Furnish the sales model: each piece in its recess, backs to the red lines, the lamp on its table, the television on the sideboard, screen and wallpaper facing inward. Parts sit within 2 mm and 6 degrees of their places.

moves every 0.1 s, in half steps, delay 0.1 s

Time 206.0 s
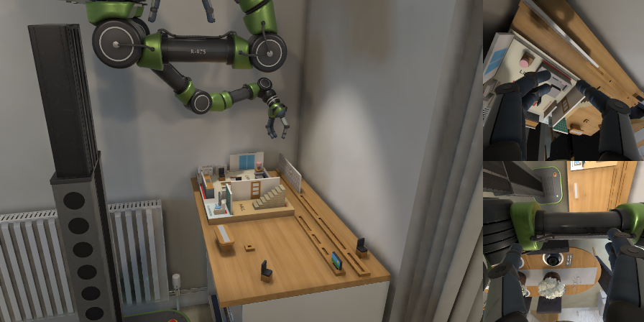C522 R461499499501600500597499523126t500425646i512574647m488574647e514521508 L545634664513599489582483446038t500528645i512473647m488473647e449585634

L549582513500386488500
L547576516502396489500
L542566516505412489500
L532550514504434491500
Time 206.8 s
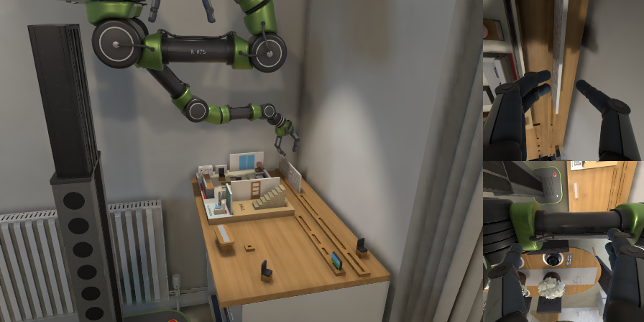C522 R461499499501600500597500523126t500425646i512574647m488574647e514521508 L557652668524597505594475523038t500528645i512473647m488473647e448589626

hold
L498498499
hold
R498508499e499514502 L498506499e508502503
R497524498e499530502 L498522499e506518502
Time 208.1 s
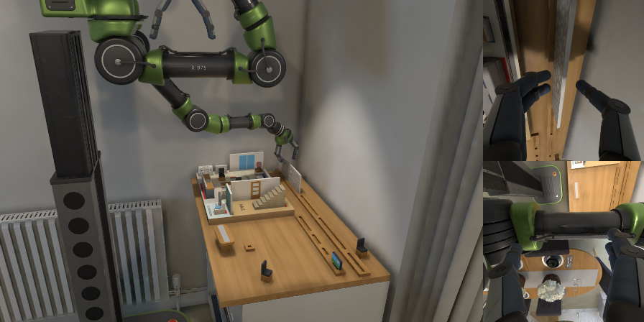C522 R461509499501600500597499523126t500425646i512574647m488574647e514531508 L557662668524597506594475523038t500528645i512473647m488473647e448599626

hold
L498498499
L498504499
L497514498
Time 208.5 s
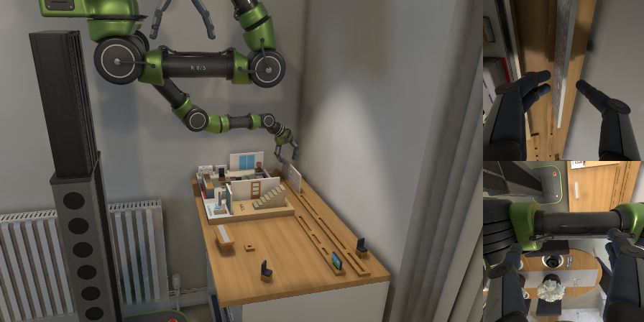C522 R461509499501600500597500523126t500425646i512574647m488574647e514531508 L557662668524597506594475523038t500528645i512473647m488473647e448599626

L497526498
L497536498500502500500
L497538498
L497534498
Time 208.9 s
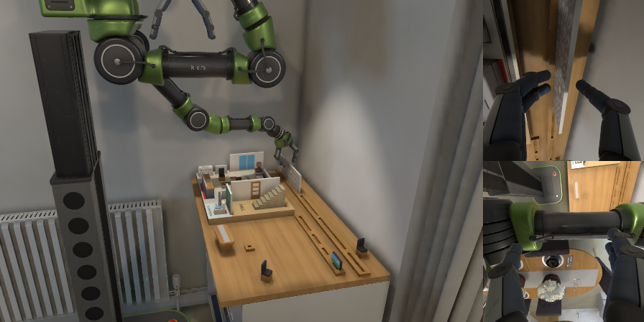C522 R461509499501600500597499523126t500425646i512574647m488574647e514531508 L557668668524597505594475522038t500528645i512473647m488473647e449598626

L497524498
L498514499
L498508499
hold
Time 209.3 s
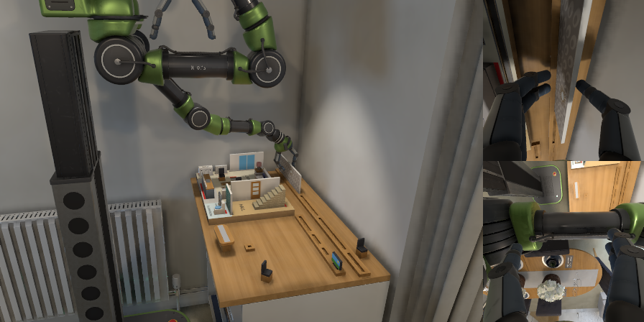C522 R461509499501600500597500523126t500425646i512574647m488574647e514531508 L557671668524597505594475522038t500528645i512473647m488473647e451597627

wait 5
L497496498
hold
hold
hold
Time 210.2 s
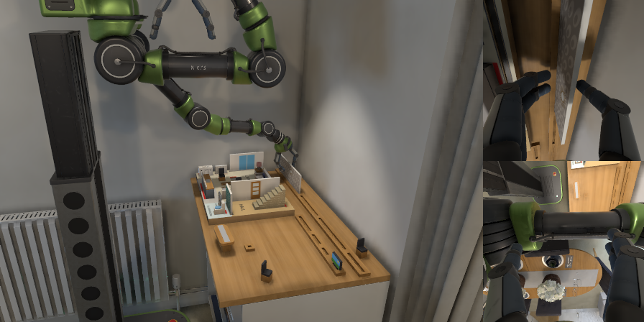C522 R461509499501600500597500523126t500425646i512574647m488574647e514531508 L557671668524597505594475522038t500528645i512473647m488473647e450597627

Lt500493500i500505500m500505500
Li500509498m500509498
Lt500493501i500509498m500509498
Lt500494500i500509497m500509497
Li500509497m500509497
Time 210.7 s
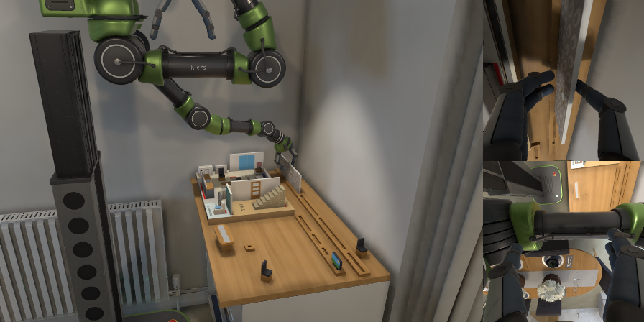C522 R461509499501600500597500523126t500425646i512574647m488574647e514531508 L557671668524597505594475522023t500521646i512481645m488481645e450597627

Li500509497m500509497
Li500509497m500509497
Li500509496m500509496
Li500508496m500508496
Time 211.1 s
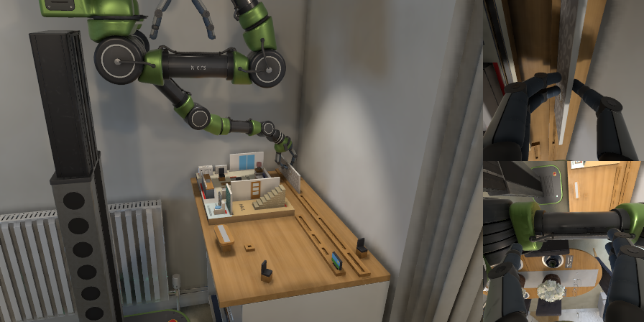C522 R461509499501600500597499523126t500425646i512574647m488574647e514531508 L557671668524597505594475522010t500518646i512491642m488491642e450597627

Li500508496m500508496
Li500508496m500508496
Lt500498499i500508495m500508495
Lt500496499i500508495m500508495
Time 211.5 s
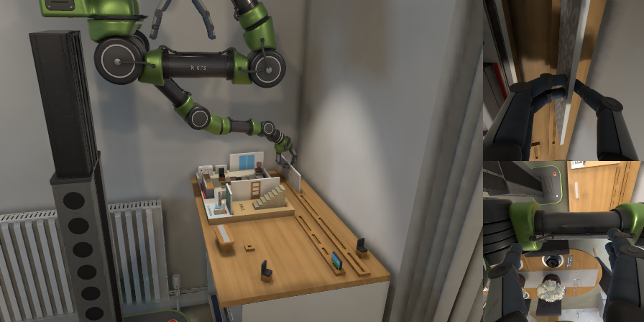C522 R461509499501600500597500523126t500425646i512574647m488574647e514531508 L557671668524597505594475522004t500520646i512499638m488499638e450597627

L497494498t500493498i500508495m500508495
L497486498t500490497i500507495m500508495
L498476496t500488497i500507495
L495456490t500488496i500507495
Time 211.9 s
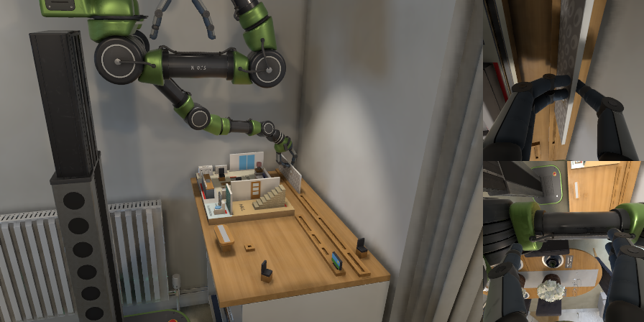C522 R461509499501600500597500523126t500425646i512574647m488574647e514531508 L557671668524597505594475522002t500521646i512502636m488502636e450598626

L489440481
L474436464501500498500
L459444449502500497500
L436464441502500494500
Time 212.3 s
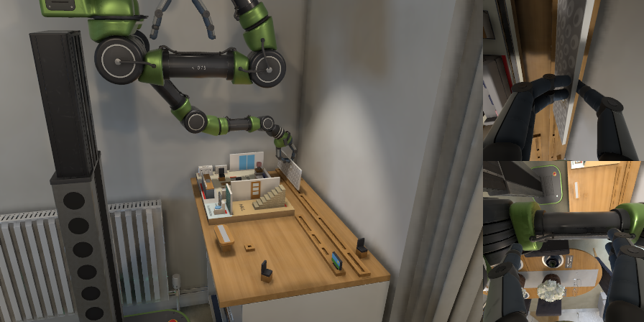C522 R461509499500600500597500523126t500425646i512574647m488574647e514531508 L555662664525597506594474522002t500520646i512502635m488502636e443604622

L417482444502500494500
L409502457502500494500
L412514474502500494500
L430518490
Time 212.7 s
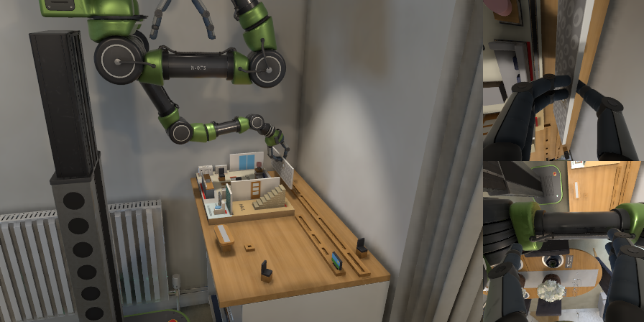C522 R461509499501600500597500523126t500425646i512574647m488574647e514531508 L542659655529596507593471522002t500520646i512502635m488502636e427613615

L450518500499500497500
L472510503
hold
hold
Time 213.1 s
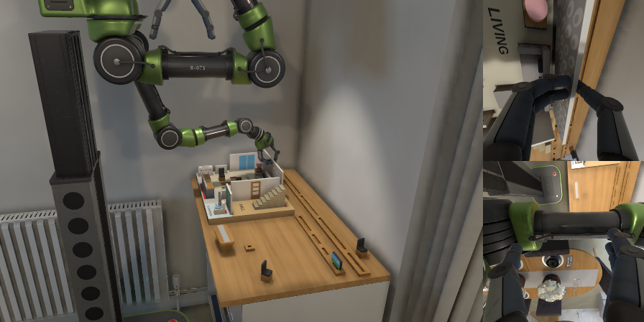C522 R461509499501600500597500523126t500425646i512574647m488574647e514531508 L534662655530595507593469522002t500520646i512502635m488502636e421615613

hold
hold
L495504504
L495508508
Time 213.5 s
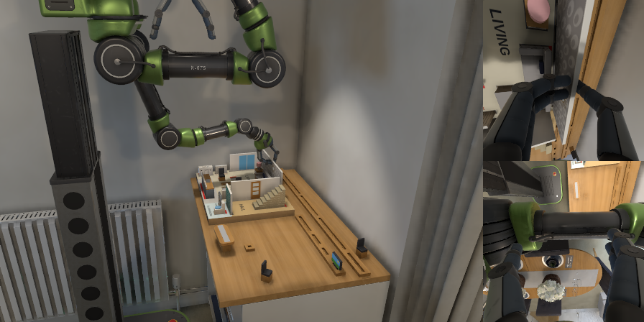C522 R461509499501600500597500523126t500425646i512574647m488574647e514531508 L533662655530595507593469522002t500520646i512502635m488502636e421615613

L495512508
L497512505
L497512501
L498512499
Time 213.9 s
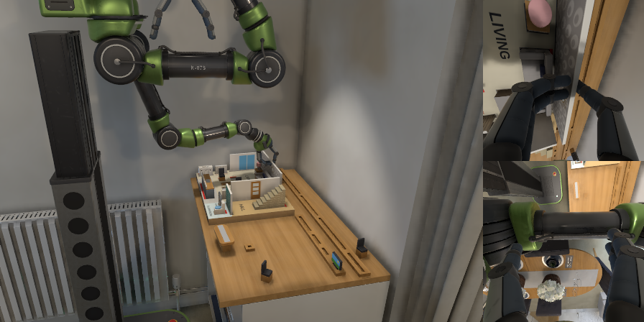C522 R461509499501600500597499523126t500425646i512574647m488574647e514531508 L533665656530595507593469522002t500520646i512502635m488502636e421615613

L498510499
L498510499t500496498m500506497
Lt500493498
Lt500489496m500506497
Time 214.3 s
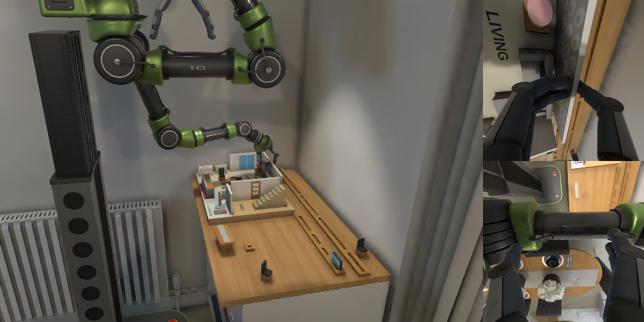C522 R461509499501600500597499523126t500425646i512574647m488574647e514531508 L533666656530595507593469522002t500522646i512503634m488503635e421615613

Lt500487496i500505497m500506497
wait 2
L502498494
L504496491500500500500
hold
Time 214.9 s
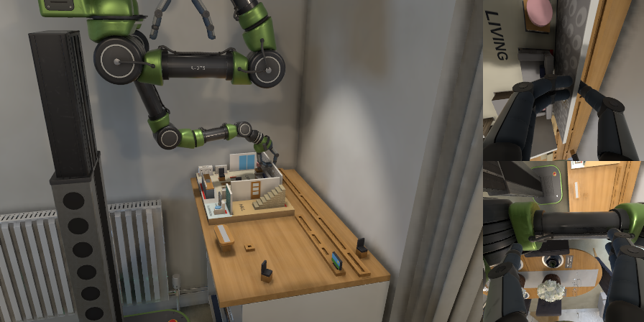C522 R461509499501600500597500523126t500425646i512574647m488574647e514531508 L534666656530595507593469522002t500522646i512503634m488503635e421615613

L499496497499500497500
L493500500498500496500
L492504502497500493500
L493506503
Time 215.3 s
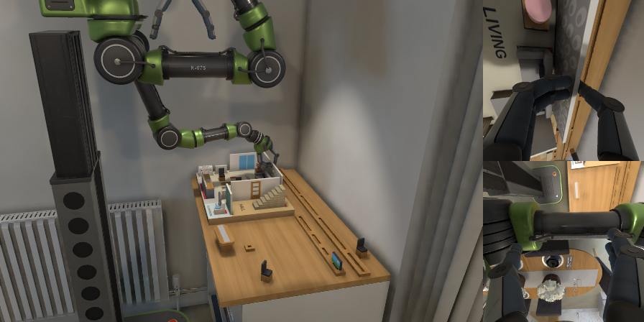C522 R461509499501600500597500523126t500425646i512574647m488574647e514531508 L533667656532595506592468522002t500522646i512503634m488503635e420615613

L496506502
hold
hold
L498500499t500496499i500504498m500505498
L498496499t500499499i500501499m500502499
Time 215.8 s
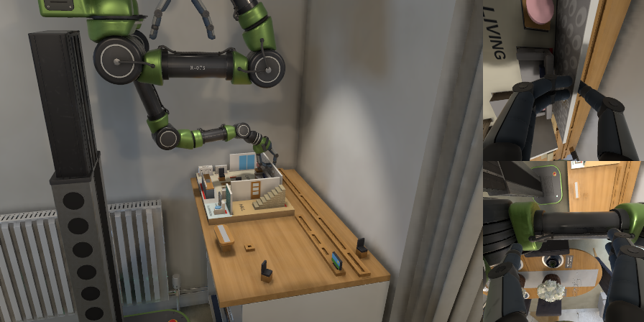C522 R461509499501600500597499523126t500425646i512574647m488574647e514531508 L533667656534594505591466522002t500522646i512503634m488503635e420615613

L498492499t500501500i500499500m500499500
L497488501t500501500i500497501m500497501
L497484501t500503500i500496501m500496501
L498480499501502503500t500504500i500496501m500496501
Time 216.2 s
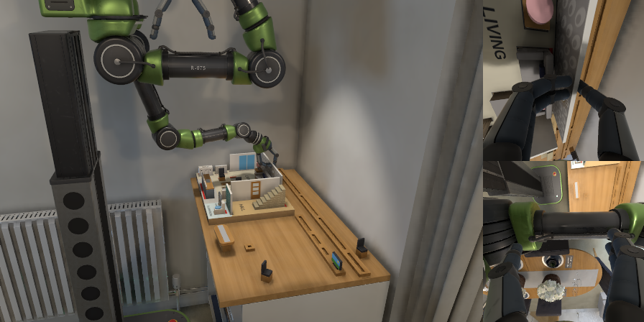C522 R461509499500600500597500523126t500425646i512574647m488574647e514531508 L533666656533594505592466522006t500524647i512501635m488501636e420615613

L505460492500504507500t500510499i500480507m500479507
L515436481500510514500t500511499i500473510m500474509
L530416462502518525500t500508499i500472509m500473508
L544406443503530533500i500481505m500481504
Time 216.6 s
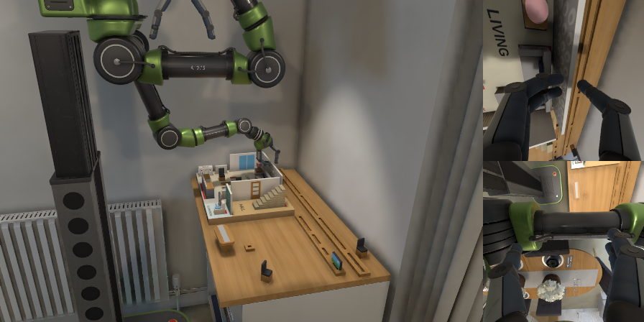C522 R461509499501600500597499523126t500425646i512574647m488574647e514531508 L535657653526596504595473517040t500535646i512478644m488478644e424614614

L564402420505542537500i500489502m500489502
L576402402504552534500i500494501m500494501
L585402388502558530500m500497501
L585402384499562523500
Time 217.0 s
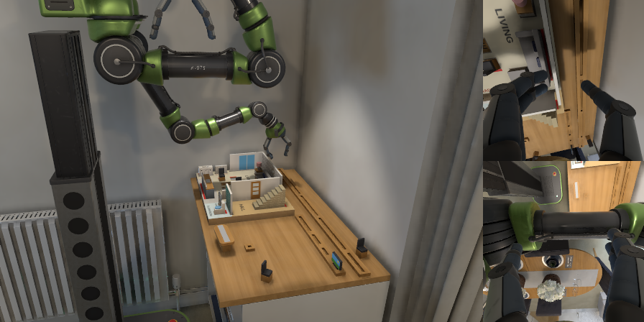C522 R461509499501600500597500523126t500425646i512574647m488574647e514531508 L545643641509600503599491494052t500536646i512467646m488467646e444605616

L587402382499564516500m500499500
L585406384499564509500m500499500
L584420383501562503500
L584438383502562497500
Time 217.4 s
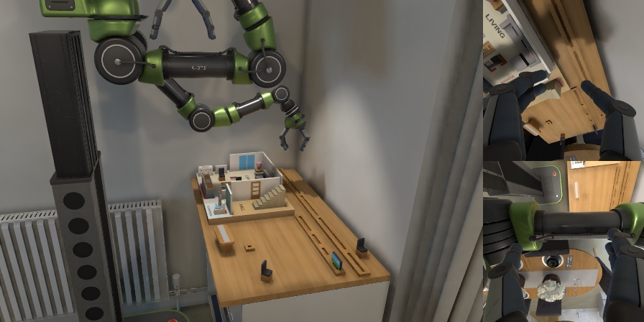C522 R461509499501600500597499523126t500425646i512574647m488574647e514531508 L560627621500600501591500458053t500536646i512466646m488466647e463590613

L582462382507562490500
L582480382511562483500
L579492382519562474500
L577496386525560466500
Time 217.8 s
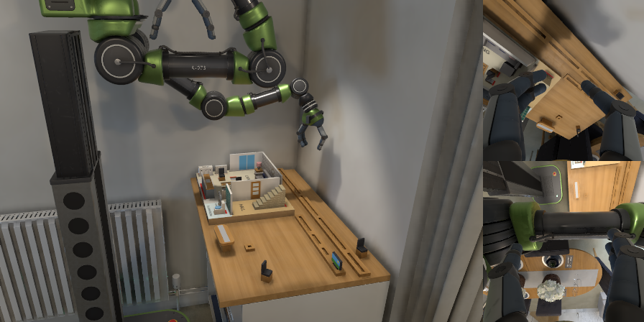C522 R461509499501600500597499523126t500425646i512574647m488574647e514531508 L577621598509599506566499425053t500536646i512466646m488466647e474577605

L567498398528554456500
L556500415528546454500
L536500438526532457500
L523498460520522463500
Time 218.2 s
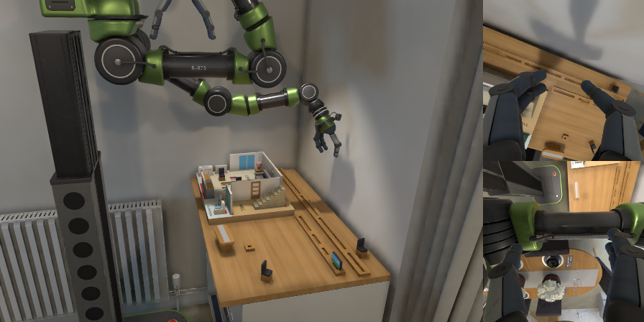C522 R461509499501600500597499523126t500425646i512574647m488574647e514531508 L588621584533593515543499410053t500536646i512466646m488466647e474576596

L510498480512510474500
hold
hold
L496498502500500500500
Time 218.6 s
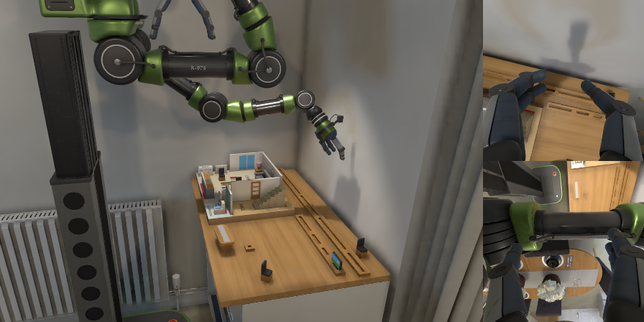C522 R461509499501600500597499523126t500425646i512574647m488574647e514531508 L591621580547586519537500407053t500536646i512466646m488466647e472580594

hold
hold
hold
hold
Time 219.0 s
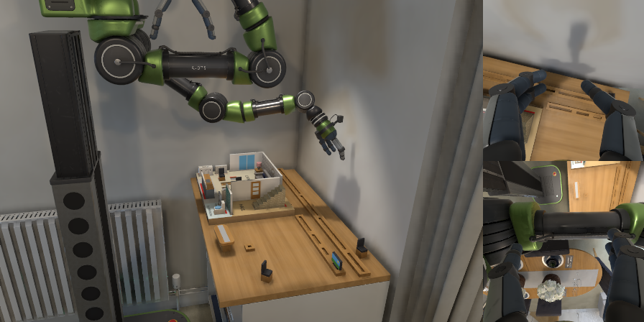C522 R461509499500600500597500523126t500425646i512574647m488574647e514531508 L591621580546587519537500407053t500536646i512466646m488466647e472580594

L496500502
L495500504
hold
hold
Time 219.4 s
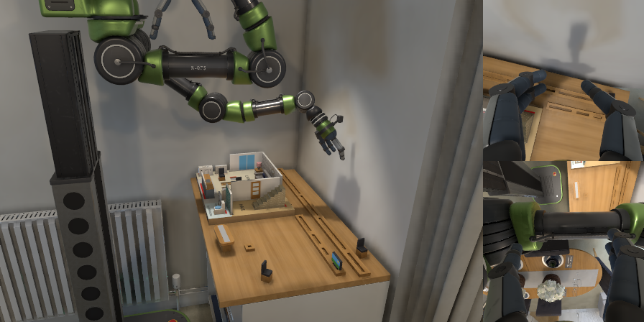C522 R461509499501600500597499523126t500425646i512574647m488574647e514531508 L590621580546587519537500407053t500536646i512466646m488466647e471580595

hold
hold
hold
B500496500
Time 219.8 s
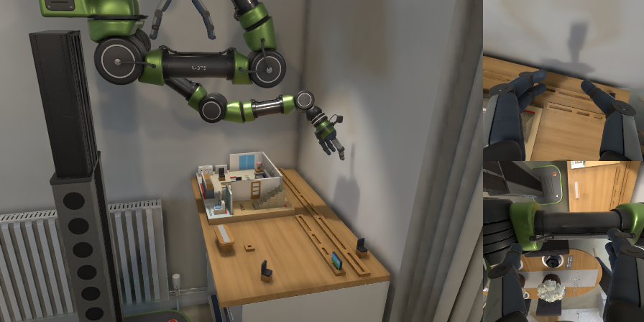C522 R461509499501600500597500523126t500425646i512574647m488574647e514531508 L590621580546587519537500407053t500536646i512466646m488466647e471580595

B500488500
B500477500
B500466500
B500456500
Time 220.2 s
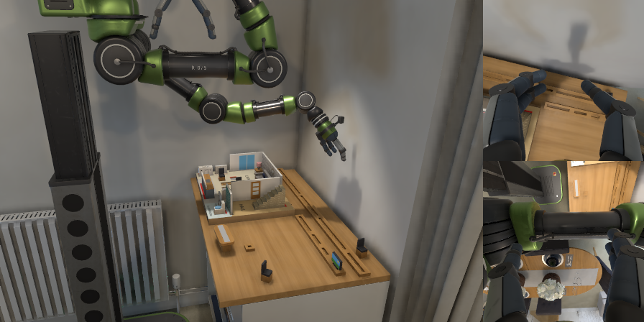C522 R463509491501600499597500523126t500425646i512574647m488574647e515531500 L592621572546587518537500407053t500536646i512466646m488466647e473580587

B500448500
B500443500
B500440500
B499440500
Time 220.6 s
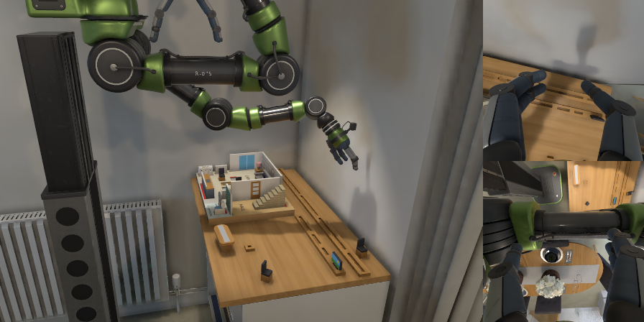C522 R468509468501600500597499523126t500425646i512574647m488574647e521531478 L597621550546587519537501407053t500536646i512466646m488466647e478580564

B499441500
B500445500
B500451500
B500459500
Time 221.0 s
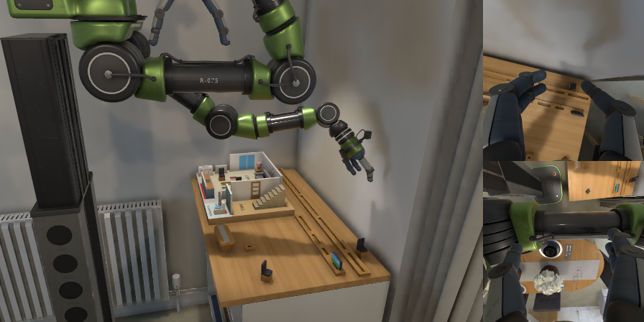C522 R474509443501600500597499523126t500425646i512574647m488574647e526531456 L603621525546587519537501407053t500536646i512466646m488466647e483580542

B500469500
B500480500
B500491500
hold
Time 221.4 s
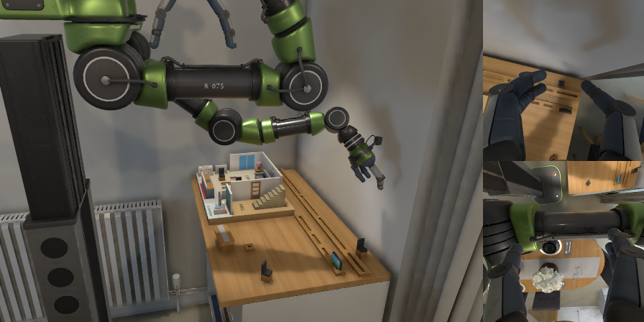C522 R476509436500600500597500523126t500425646i512574647m488574647e527531448 L605621518546587519537501407053t500536646i512466646m488466647e485581533

hold
hold
hold
hold
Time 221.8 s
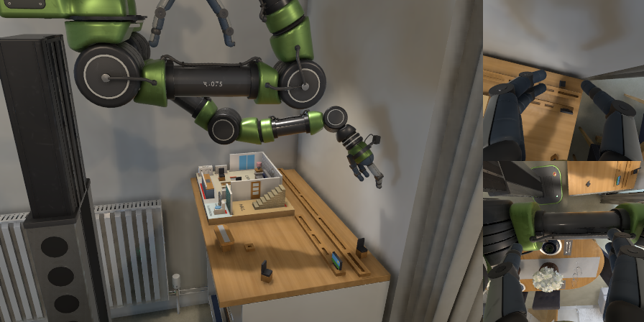C522 R475509439501600500597499523126t500425646i512574647m488574647e528531447 L604621520546587519537500407053t500536646i512466646m488466647e485580533

hold
hold
hold
hold
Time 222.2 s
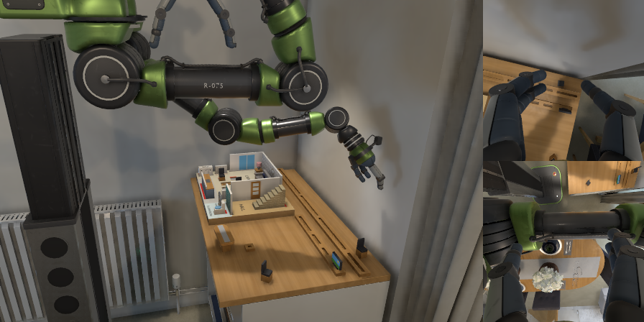C522 R476509437500600500597500523126t500425646i512574647m488574647e528531446 L604621518546587519537501407053t500536646i512466646m488466647e486580533

hold
hold
hold
R496502499 L497500501
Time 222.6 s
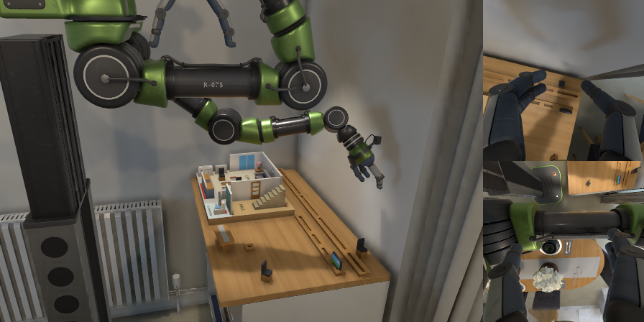C522 R475509438501600500597499523126t500425646i512574647m488574647e528531447 L604621519546587519537500407053t500536646i512466646m488466647e485580533

R497508501e499514502 L497506501e504504501
R496520502e499526502 L496518502e504516501
R496532502e500540500 L496532502e504530501
R496544502e500552500 L496544502e504540501
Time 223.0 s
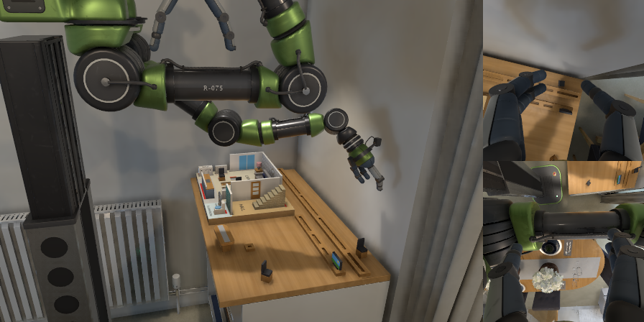C522 R475512437501600500597499523126t500425646i512574647m488574647e528534447 L604624519546587519537500407053t500536646i512466646m488466647e485583533

R496558502e499564502 L497558501e504546501
R497566501e499572502 L497564501e503550499
R497562501e499568502 L497560501e504550501
R497558501e500564500 L497556501e504550501
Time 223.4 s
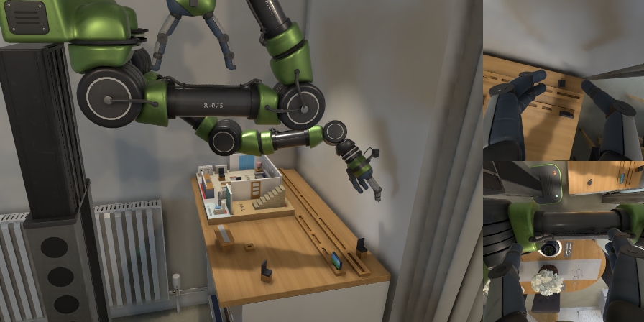C522 R475523437501600500597499523126t500425646i512574647m488574647e528544447 L604635519546587519537501407053t500536646i512466646m488466647e485592533

R496554502e499560502 L497552501e504550501
R494554501e499562502 L494554501e504550501
R496550502e499558502 L496550502e504548501
R496550502e500558500 L496550502e504548501
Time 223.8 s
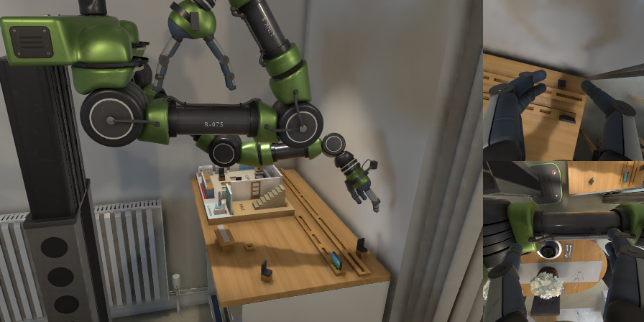C522 R475532437501600500597499523126t500425646i512574647m488574647e528554447 L604644519546587519537501407053t500536646i512466646m488466647e485602533

R496552502e499558502 L497550501e504548501
R496554502e500560500 L497552501e504548501
R497554501e500560500 L497552501e504548501
R497554501e500560500 L497552501e504548501
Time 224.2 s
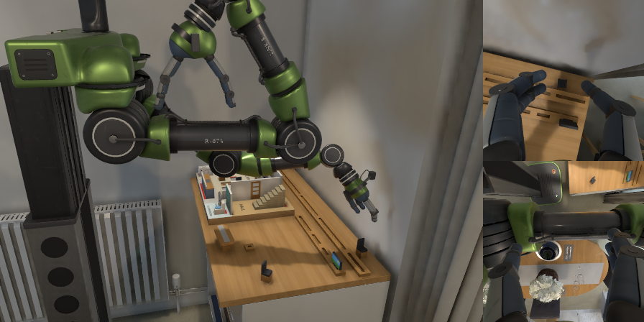C522 R475542437501600500597499523126t500425646i512574647m488574647e528563447 L604654519546587519537500407053t500536646i512466646m488466647e485611533

R497552501e500558500 L497550501e504548501
R496550502e499556502 L497550501e504548501
R496550502e499556502 L497550501e504548501
R496552502e499560502 L496552502e504550501
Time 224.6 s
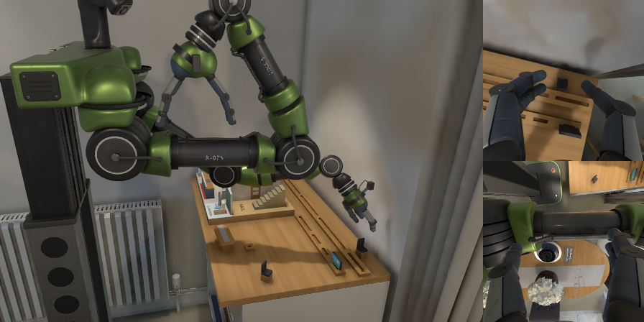C522 R475551437501600500597499523126t500425646i512574647m488574647e528572447 L604663519546587519537500407053t500536646i512466646m488466647e486620533

R496552499e500558500 L496550502e504550501
R497544501e500550500 L496542502e504550501
R497530501e500536500 L497530501e504538501
R496516502
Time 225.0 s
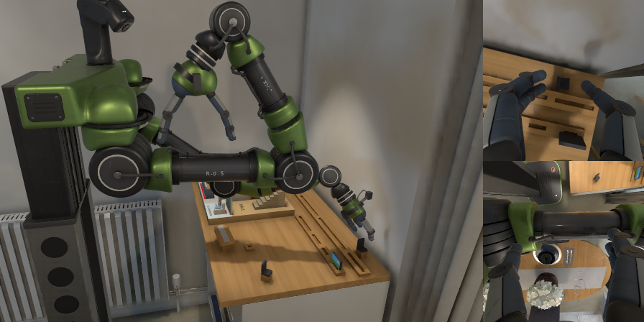C522 R475559437500600500597500523126t500425646i512574647m488574647e528580447 L604671519546587519537500407053t500536646i512466646m488466647e486629533

hold
hold
hold
hold
